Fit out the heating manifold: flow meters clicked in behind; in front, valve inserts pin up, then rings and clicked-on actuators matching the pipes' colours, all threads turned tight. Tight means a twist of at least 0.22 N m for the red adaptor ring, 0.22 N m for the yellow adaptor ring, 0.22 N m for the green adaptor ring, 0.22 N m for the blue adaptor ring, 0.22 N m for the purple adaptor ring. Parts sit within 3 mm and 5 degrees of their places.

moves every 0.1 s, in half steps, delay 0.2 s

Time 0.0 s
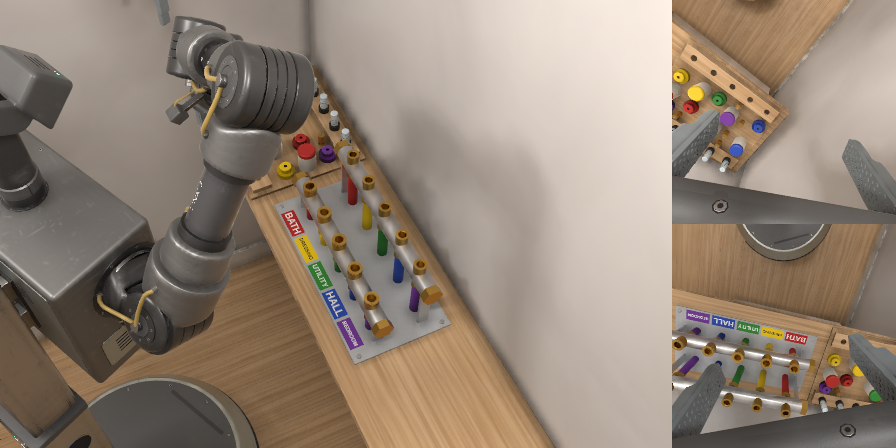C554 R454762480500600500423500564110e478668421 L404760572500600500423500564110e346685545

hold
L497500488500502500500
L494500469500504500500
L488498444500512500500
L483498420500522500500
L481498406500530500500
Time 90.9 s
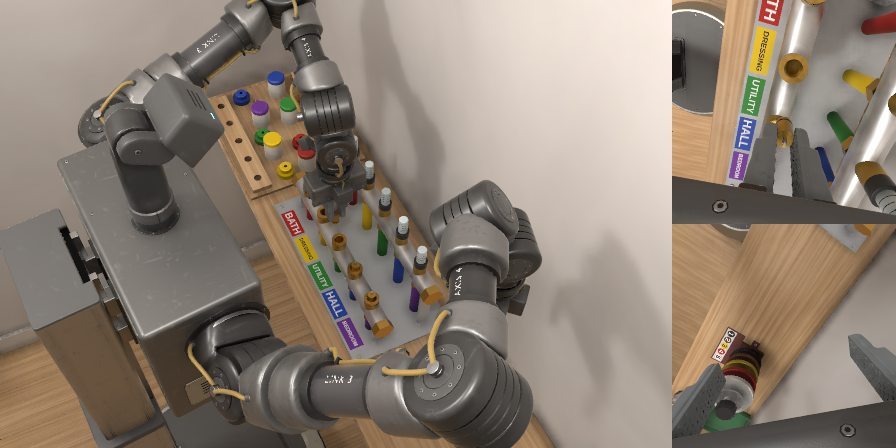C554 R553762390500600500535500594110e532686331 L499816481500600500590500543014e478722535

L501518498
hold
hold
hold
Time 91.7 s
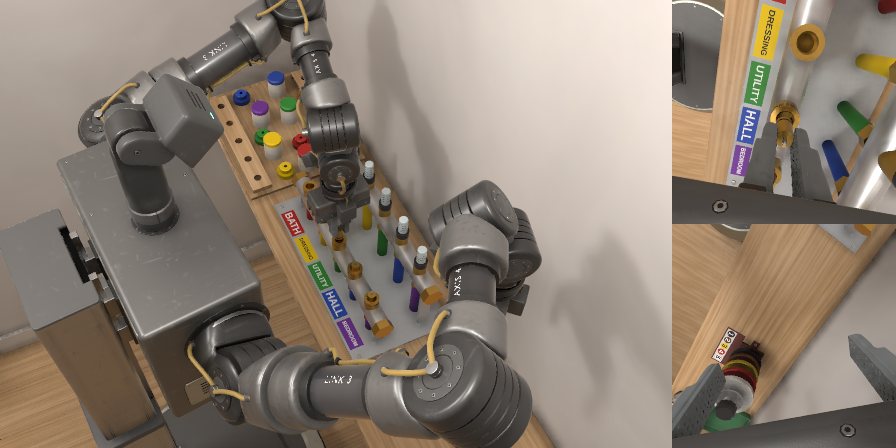C554 R553762390500600500535500594110e532686331 L500821477500600500590500543014e483725530

L500514500
L500516500
L500518500
L498518499
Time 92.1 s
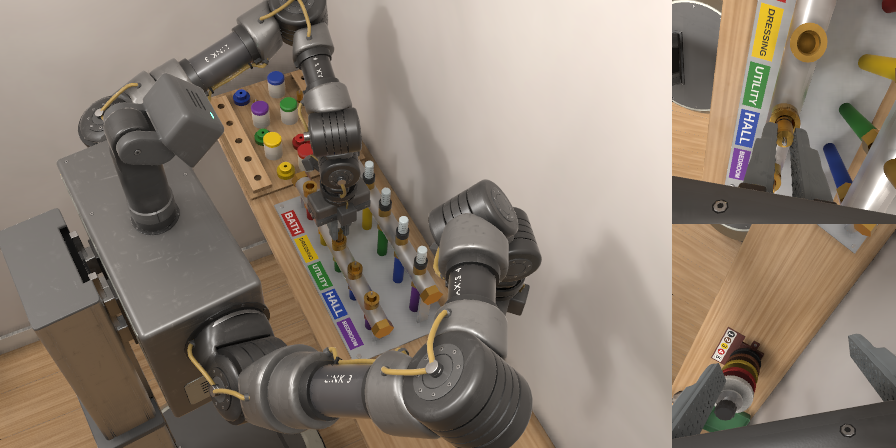C554 R553762390500600500535500594110e532686331 L500823477500600500590500543014e484727529

L498514499
L500512500
hold
hold
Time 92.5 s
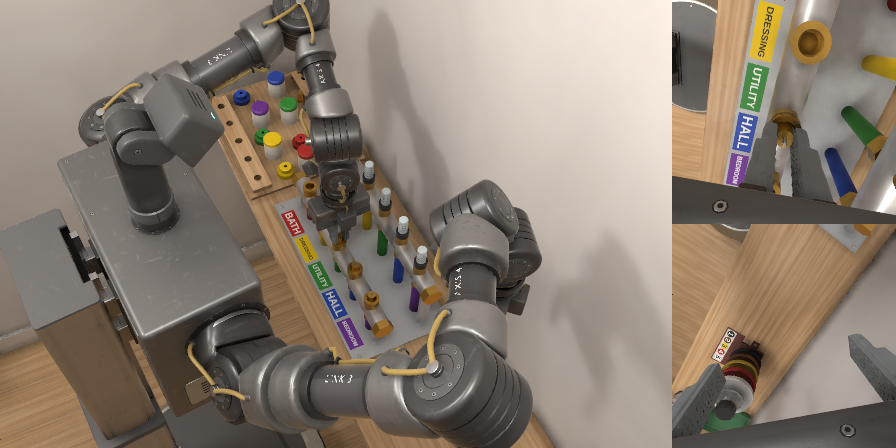C554 R553762390500600500535500594110e532686331 L500827477500600500590500543014e485730529

hold
hold
L500500500
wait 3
L500500500500500500513
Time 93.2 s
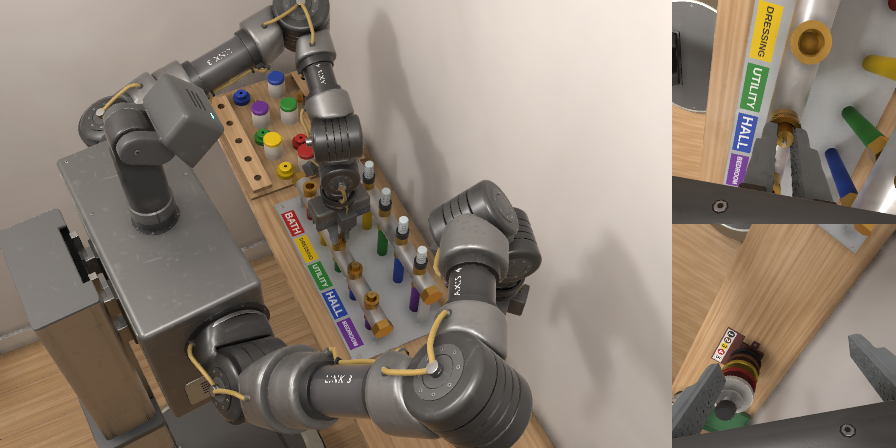C554 R553762390500600500535500594110e532686331 L500827477500600500590500543014e485731529

hold
hold
hold
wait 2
L500486500
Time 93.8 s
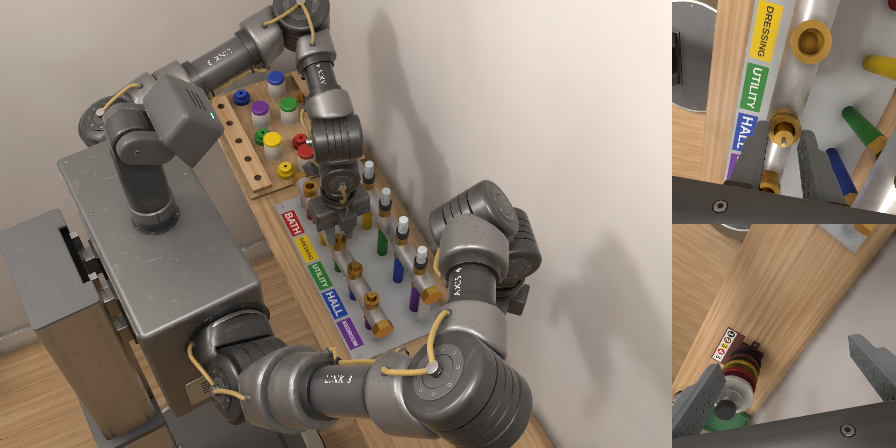C554 R553762390500600500535500594110e532686331 L500827477500600500590500543027e485731529

L497474501
L494466513
L487470529
L473484560500498500500
L463502589
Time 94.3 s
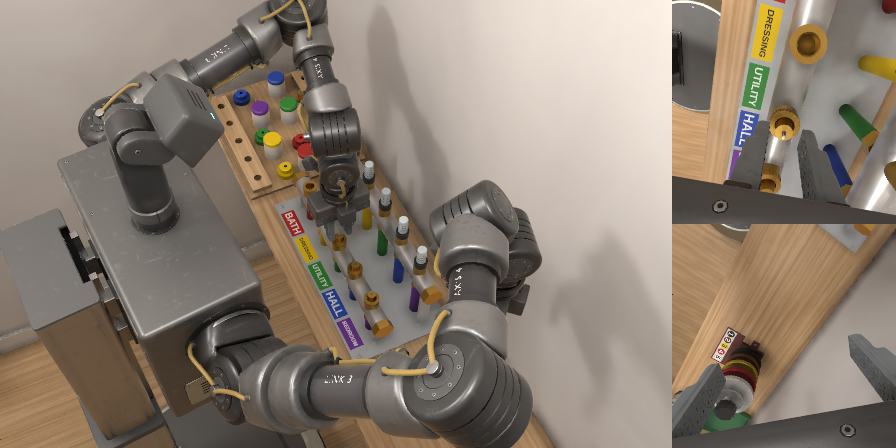C554 R553762390500600500535500594110e532686331 L500823478500600500590500543027e483727530

L453512610500496500500e419510593
L449516620500494500500e403508595
L448516621500494500500
L448516621500494500500
